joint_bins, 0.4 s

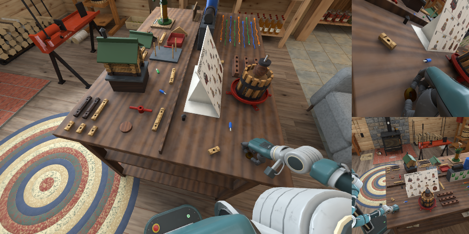R joints 102 125 -142 120 66 -23 -10, 253 -404 -3, 0 0 -100, 98 20 0, 13, tips 17 27 106, 18 66 107, 6 45 65, -10 41 58, -22 41 52. Torso joints 719. Base. Camera 119 -27 631, 56 -17 -81, -29 -96 0

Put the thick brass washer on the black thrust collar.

115 137 164 145 143 106 127 0 128 128 128 128 127 128 128 128 128 128 129 127 128 128 128 128 128 128 128
